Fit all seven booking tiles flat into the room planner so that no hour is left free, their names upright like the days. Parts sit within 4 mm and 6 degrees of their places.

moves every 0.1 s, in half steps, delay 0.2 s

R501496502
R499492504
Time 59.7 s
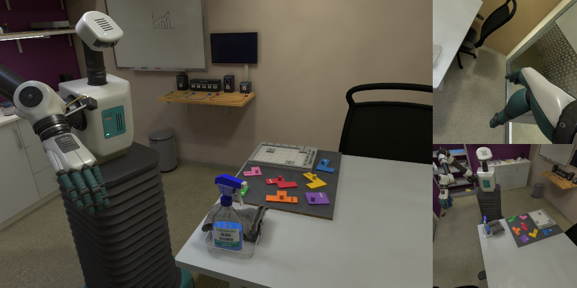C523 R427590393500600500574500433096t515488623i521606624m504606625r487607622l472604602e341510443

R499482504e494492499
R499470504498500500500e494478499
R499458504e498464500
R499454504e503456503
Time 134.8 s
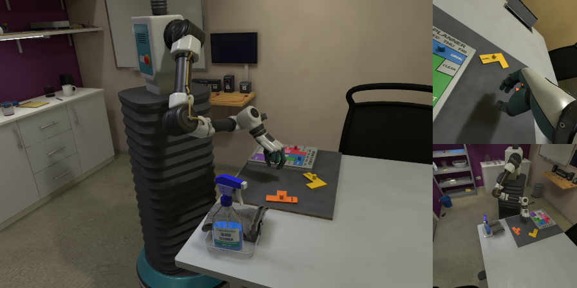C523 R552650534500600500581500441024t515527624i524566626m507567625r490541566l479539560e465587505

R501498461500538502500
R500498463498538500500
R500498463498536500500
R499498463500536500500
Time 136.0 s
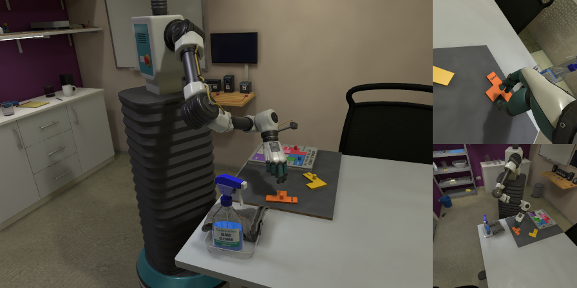C523 R552650507500600500510500401024t515527624i524566626m507567625r490541566l479539560e483576493

R499514459500532500500
R499518463500524500500
R500516475500514500500
R500510490
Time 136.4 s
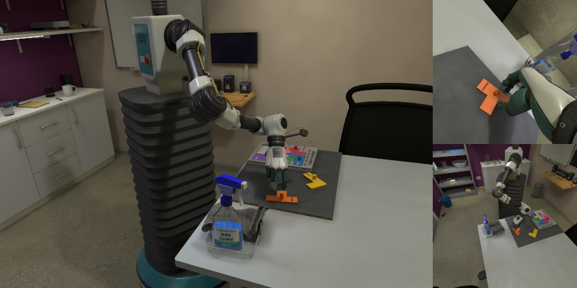C523 R552652498500600500485500401024t515527624i524566626m507567625r490541566l479539560e489570490

hold
R500498502
hold
hold
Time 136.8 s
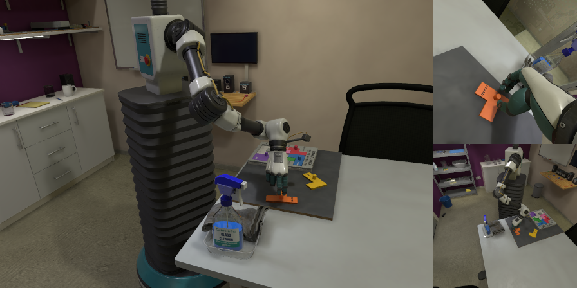C523 R552655495500600500482501402024t515527624i524566626m507567625r490541566l479539560e490571491

hold
hold
R501496502
R501496502500502500500
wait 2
R501506502
R501514502t500501500i500498500m500499500
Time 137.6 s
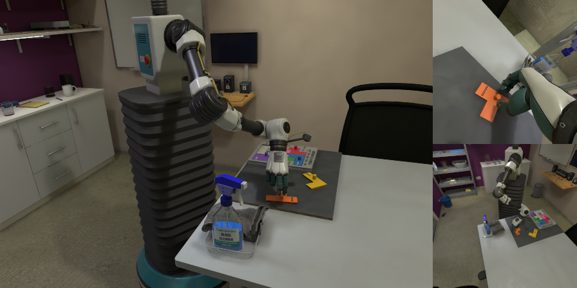C523 R552654495500600500481501402024t515527624i524566626m507567625r490541566l479539560e490571490

R501520502t500506499i499496499m499497499r500500499l500500499
R500520502t500505500i500494500m500495500r500499500l500501500
R500516502t500505500i500494500m500495500l500501500
R500508502498500500500t500503500i500495500m500496500r500500501l500500501
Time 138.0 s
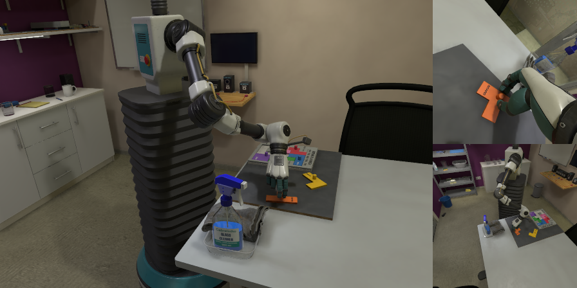C523 R552658495500600501481501402019t515530624i524564625m506565625r490541566l479539559e488575493

Rt500504500i500494500m500495500
R501498502t500504500i500494500m500495500
R501498502t500499500i500499500m500495500
Rm500495500
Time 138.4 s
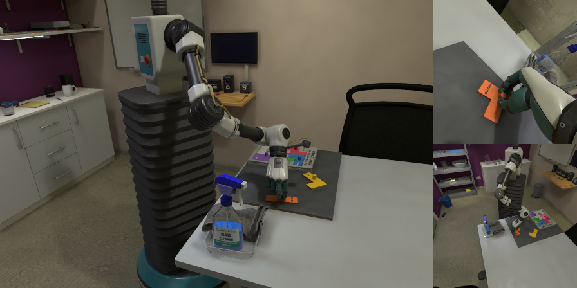C523 R552660495500600500481500402010t515533624i524558626m506559625r490540566l479539560e487578496

Rt500504499i499496499m500499499
Rt501510497i499493498m500499498r500500498l500500498
Rt501510498i499494499m500500499r500500497l501500497
Rm500498499
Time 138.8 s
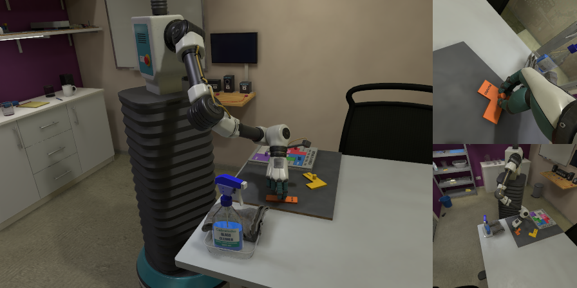C523 R552660495500600500481500402008t515533624i524556626m507556625r490540566l479539560e487578496

R500494502t501509498i499494498r500500497l501500497
R500480502m499496499r500500497
R501464504500498500500t501509497l500500498
R502448517500492502500t502510497i498494498r500500497l500500498
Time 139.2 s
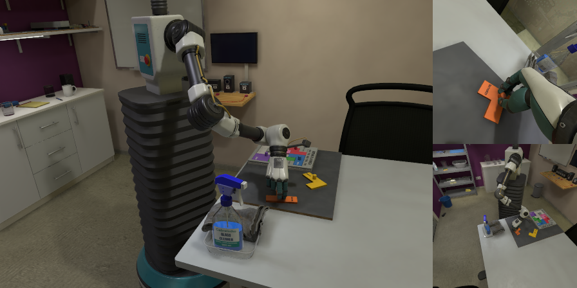C523 R552660495500600500481500402007t515534624i525555626m507557625r491540563l479539556e487578496

R505442532500484502500l500501498
R504452542500474500500r499500497l500501498
R505470546500468500500t502511497i498493497m500496498l500501498
R505486546500464500500i498492497r500501498l500501498
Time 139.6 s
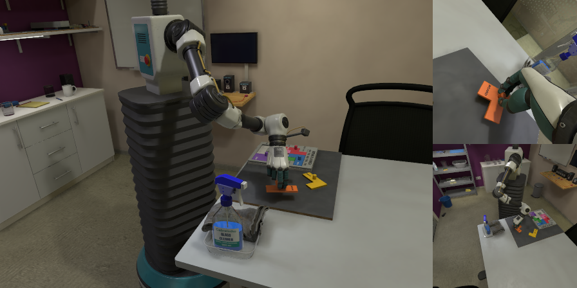C523 R553650499500600500489500401006t514534624i524555626m506557625r491540560l479540554e490569490

R506494545500462500500
R505498540500462500500r500501499l500501499
R507498541500462500500
R506498543500464500500r499501499l500501499
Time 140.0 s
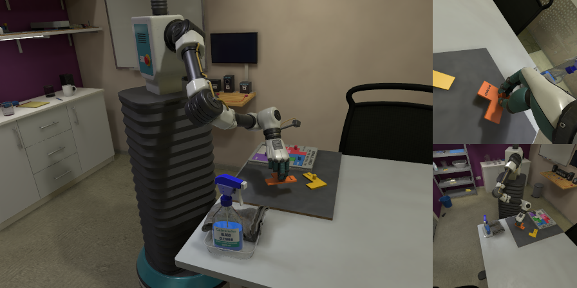C523 R554647508500600500517500401006t514534624i524555626m506556625r490541557l479541552e486572491

R506498543500462500500
R504498542500462500500
R504498542500462500500r500502499
R506498543500462498500
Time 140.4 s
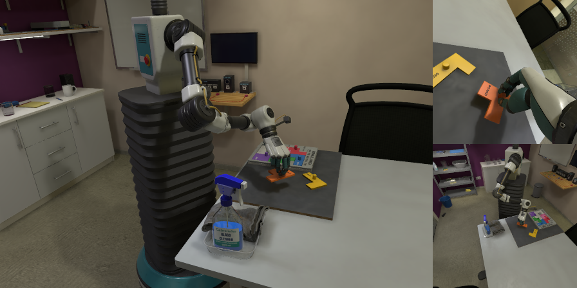C523 R555647517500600500544500410006t514534624i524555626m506556625r490542556l478542551e480578495

R507498541500464498500
R505498540500464500500
R504496542500462500500
R505496540500462500500
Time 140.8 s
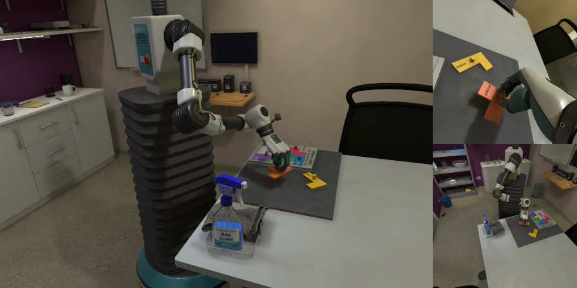C523 R556647525500600500567500426006t514534624i524555626m506556625r490543556l478542551e475582498

R505498540500464500500
R506498543500464500500
R506498543502462500500t503511496
R505498540502462500500
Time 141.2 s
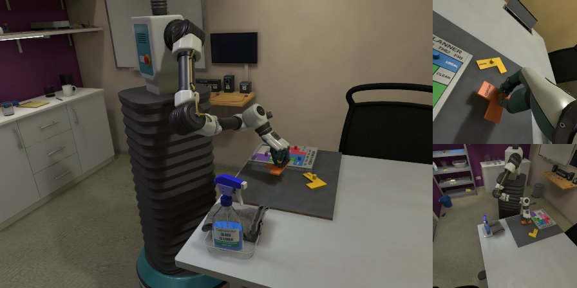C523 R557647534500600499585500447006t514534624i524555626m506556625r490543556l478542551e472584501

R505498540500462498500
R506498543500462498500
R506496543500462500500
R504496542500464500500
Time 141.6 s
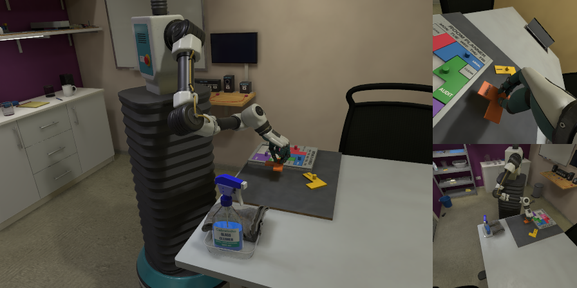C523 R558647542500600500596500474006t515535624i524555626m506556625r490543556l478542551e470585502

R504498542502464500500
R507498541502462500500
R507496541500462500500
R505498540500462500500
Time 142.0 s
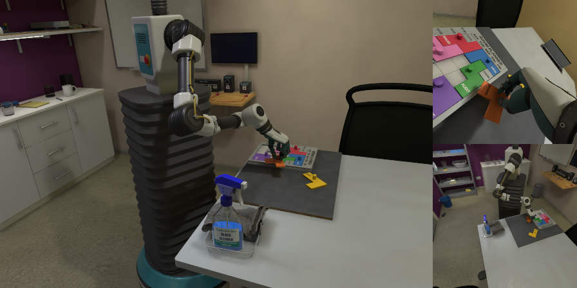C523 R559647551500600500600500501006t515534624i524555626m506556625r490543556l478542551e470587504

R504498542500464500500
R506496543500462500500
R506498543500462500500
R507498541500462500500
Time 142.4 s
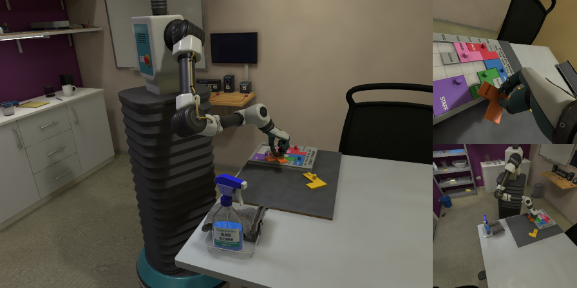C523 R561647559500600500596500529006t515535624i524555626m506556625r490543556l478542551e472589506

R505498540500462500500t503511497i498491496
R505496540500462500500
R505496540500462500500
R505498540500464500500
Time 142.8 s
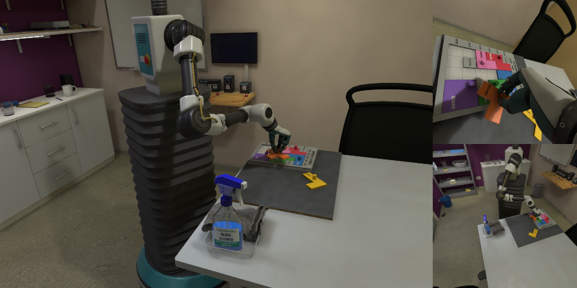C523 R562647568500600500583500555006t515534624i525555626m506556625r490543556l478542551e476591509

R506498543502464500500
R505496540502462500500
R505498540500462500500
R506504545500464500500
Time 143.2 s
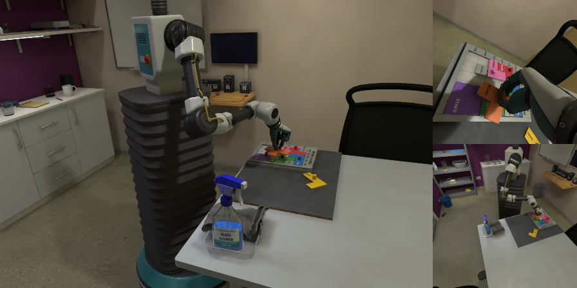C523 R563647576500600500565500576006t515534624i525554625m506556625r490543556l478542551e481593513

R507510549500466500500
R506518543500472500500
R503524531500482500500
R500524518500492500500
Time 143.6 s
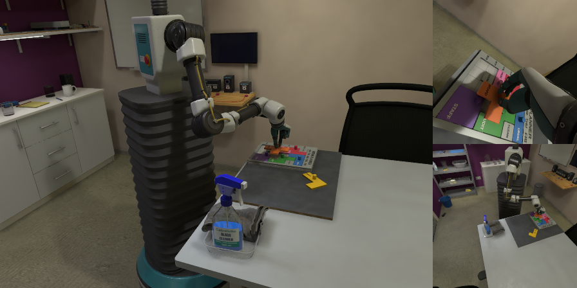C523 R564649586500600500543500590006t515534624i525554625m506556625r490543556l478542551e487597522

R499516506
R500506500
hold
R500498502
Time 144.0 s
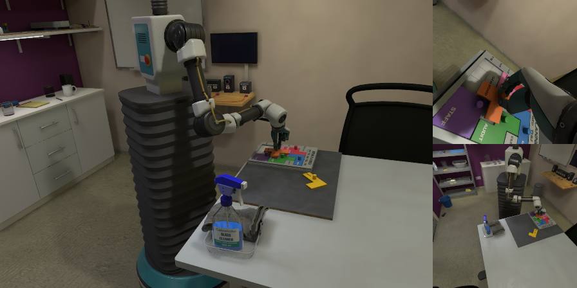C523 R565654589500600500537500593006t515534624i525554625m506556625r490543556l478542551e488600528

hold
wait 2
R498498501500506498500
R498500500501512496500
R498504500
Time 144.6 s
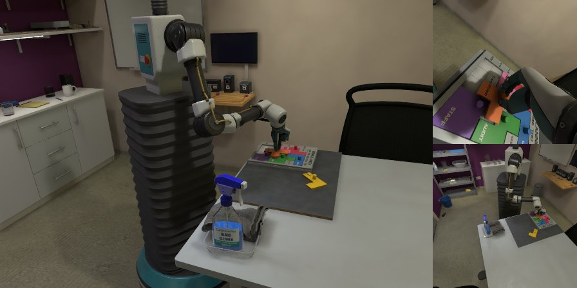C523 R565654589500600501538500592006t515534624i525554625m506556625r490543556l478542551e488600528

R498506501
R500506502
R501506502
R501506502500502500500
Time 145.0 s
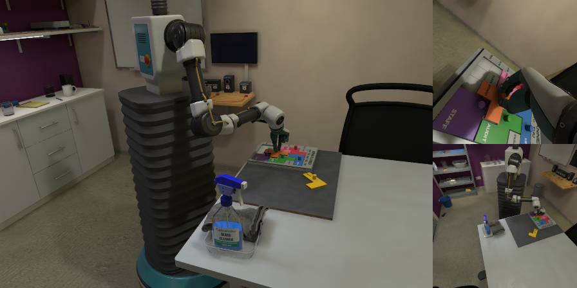C523 R565656588501600501542499591006t515534624i525554625m506556625r490543556l478542551e486600529

R500504502500504500500
R500504500
hold
R500500502
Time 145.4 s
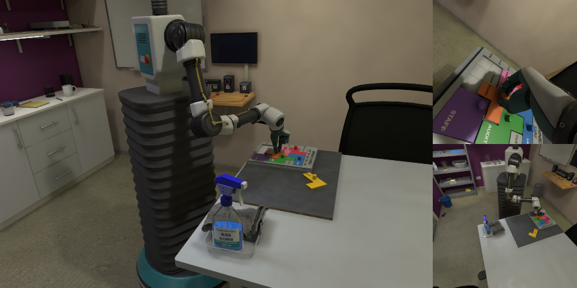C523 R565658588501600501544498590006t515534624i525554625m506556625r490543556l478542551e486600530

hold
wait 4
R498500501
hold
hold
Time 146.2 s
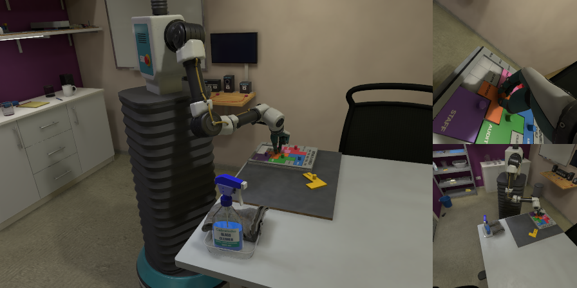C523 R565658588501600501544498590006t515534624i525554625m506556625r490543556l478542551e486601530

R498498501t503508498i498494498m500498499
Rt501503500i499498500m500499500
R500496502t500499500i500501500m500501500
Rt500497500i500503500m500503500
R500496502t500495499i500505499m500505499
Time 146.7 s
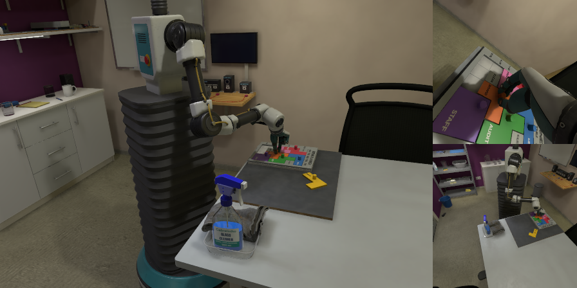C523 R565658588501600501544499590007t515533625i525555626m506556625r490543556l478542551e485601530

Rt500493500i501510499m500508500r500498504l500498504
Rt500497500i500508500l500499503
Ri499505500r500498507l501498506
Rm500503501r500500504l500500503
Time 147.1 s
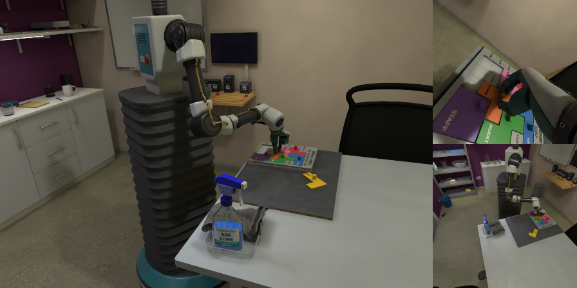C523 R565658588501600501544499590019t515528624i525563625m506562624r490542558l478541553e485601530

R500484502t500501500m501503501r500500502l500500503
R500464502t500499500i500501500m501505501r500500502l500500502
R504460491500506500500m500502500r500500502
R513468472500516502500
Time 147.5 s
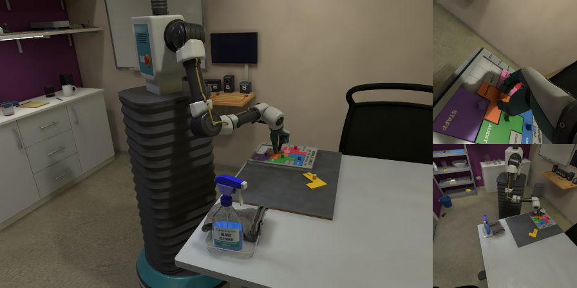C523 R565656588501600501544498590022t515528624i524565625m506566626r490541562l478540557e485600529

R520480458500526502500r500500502l501500501
R525488446500534502500m500499500
R525494444500538500500
R523496446498538500500r500499501l500499501
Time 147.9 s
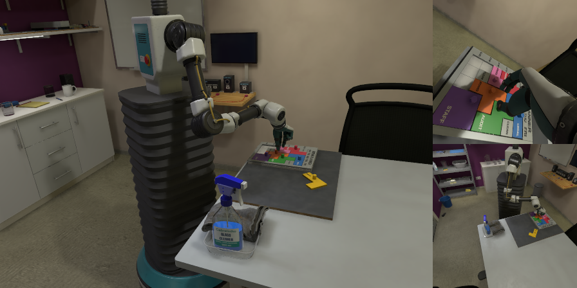C523 R568650581500600501556499583024t515527624i524566625m506567625r490541565l479540558e487597522

R523498448498538500500
R525496446500538500500
R523498448500538500500
R525498446498540500500
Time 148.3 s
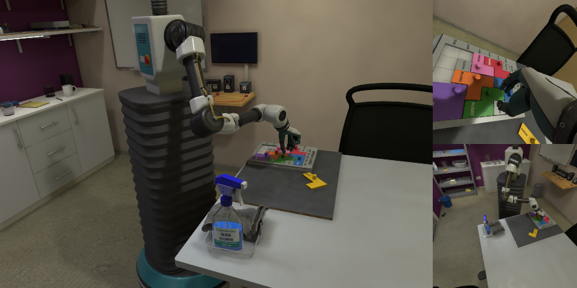C523 R573650569500600501578499563024t515527624i524566625m506567625r490540566l479539560e487593513

R525498446498540500500
R525498448500538500500
R525498446500540500500
R525498446500540500500
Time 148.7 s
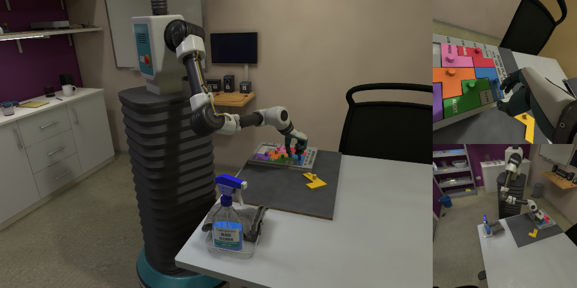C523 R579650557500600500592499538024t515527624i524566625m506567625r490540566l478539560e488589508

R523498448498538500500
R523498448498538501500
R525498448500538500500
R525500446500538500500
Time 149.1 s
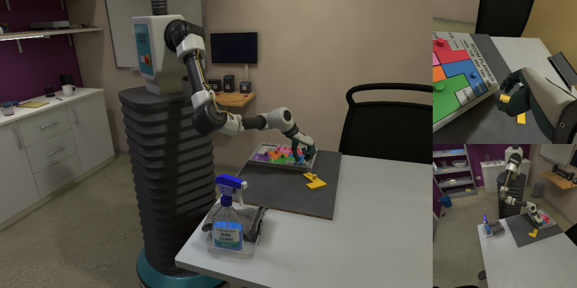C523 R584650545500600500600500510024t515527624i524566625m506567625r490540566l478539560e490586505

R525506448498536500500
R524514452498532500500
R517518465500524500500
R509518478500514500500
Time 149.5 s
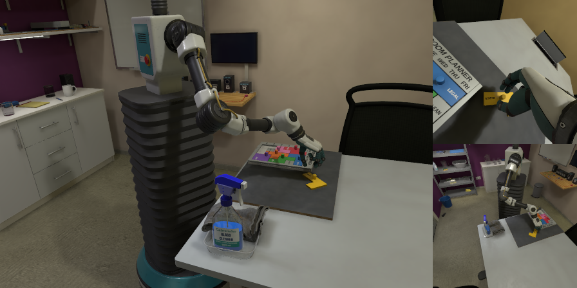C523 R590651533500600500598500482024t515527624i524566625m506567625r490540566l478539560e493584504

R504510491498506500500
R500502498
hold
R500498502500500500500
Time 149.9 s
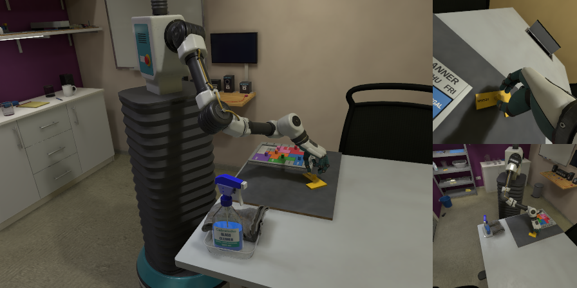C523 R592654528500600500596500473024t515527624i524566625m506567625r490540566l478539560e494586507

R500498502
R500504502
R500512502t500501500m500498500
R500518502t501503499m500498499
R500520500t501507499i499497500m500496499r500500498l501500498
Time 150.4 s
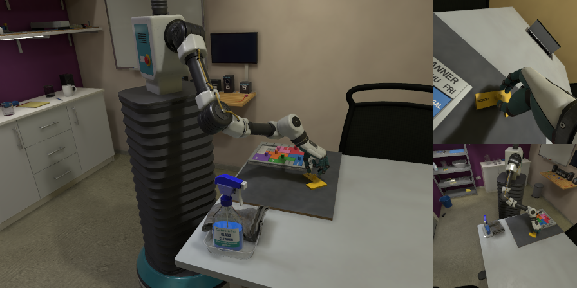C523 R592656528500600500596500473024t515527624i524566625m506567625r490540566l478539560e494586507

R500518502t500504500i500496500m500495500r500501500l501500500
R500512502r500500501
R500506502t500501501i500496500m500496500r500500501l500500501
R500500502t500502500i500496500m500495500
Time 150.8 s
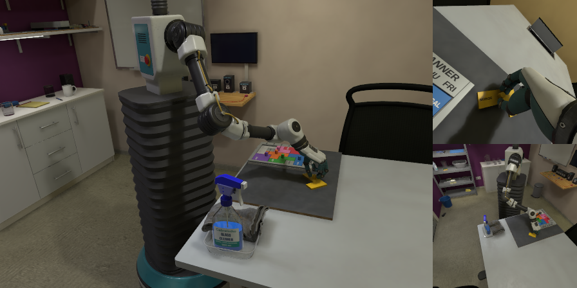C523 R592660528500600500596500473015t515532624i524563625m506562625r490540565l479539559e494589511

Rt500503500i500496500m500495500
Rt500504500i500496500m500495500
Rt500499500i500496500m500497500
Ri500495500m500500499
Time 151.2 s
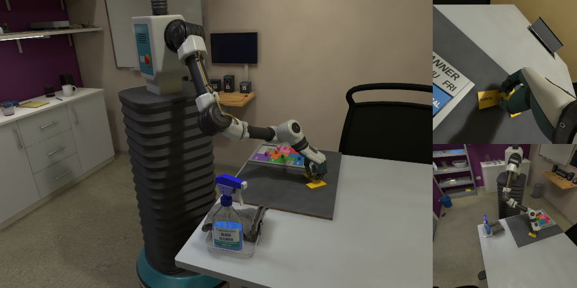C523 R592661528500600500596500473009t515533624i524559625m506557626r490540566l479539560e494590511

Rt500505499i499499500m500498499
Rt501511497i499499499m500497498r500500497l500501498
Rt501510498l501500497
R500486502r500500497l501500497
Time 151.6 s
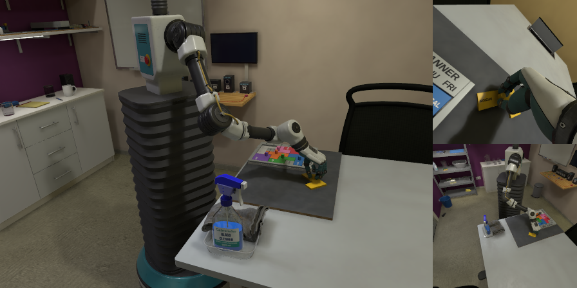C523 R592661528500600500596500473008t515533625i524557626m506556625r490540566l479539560e494590511

R500470502t500507498i499496498m500496498r500500497l501500497
R496454509500496500500r500500497
R489442522500488500500r500500497l500500498
R482448535500478500500r500500497l500500498
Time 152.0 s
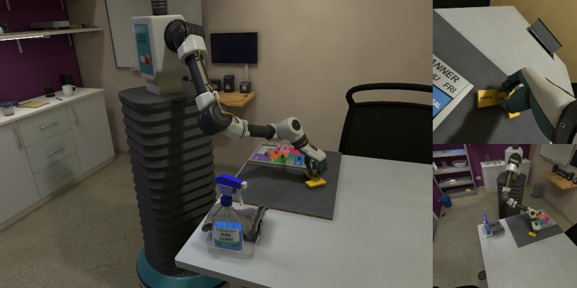C523 R592657528500600500596500473007t516535624i523558625m507556625r490540562l479539556e494588509

R477462544500470500500l500500498
R475480545500466500500r500501498l500501498
R478490542500464500500t500508497m499495498r500501498
R480496541500464500500l500501499
